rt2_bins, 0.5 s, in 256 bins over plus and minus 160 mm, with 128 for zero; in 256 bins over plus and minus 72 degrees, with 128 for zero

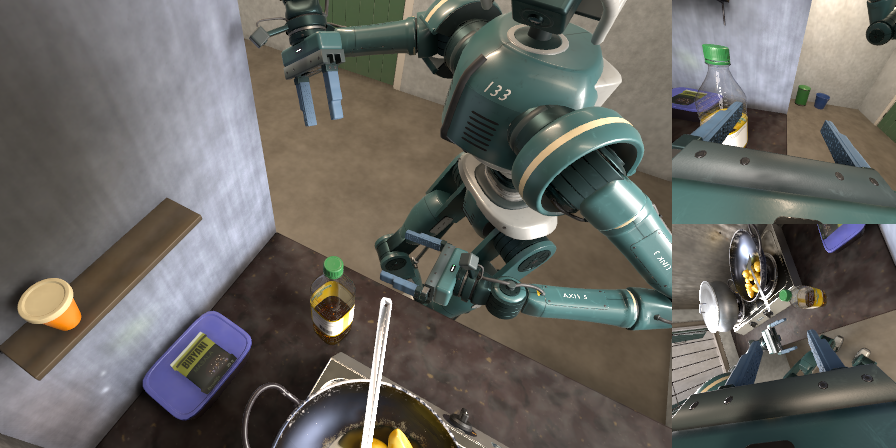R 412 7 459, -2 67 -74, 46 -65 -60, 64. L 295 166 214, 70 -70 -11, -71 -70 -6, 110. Camera 544 565 896, -17 -59 -79, -97 26 2

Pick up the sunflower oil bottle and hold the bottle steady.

0 136 155 115 108 143 99 107 154 143 96 136 142 161 0
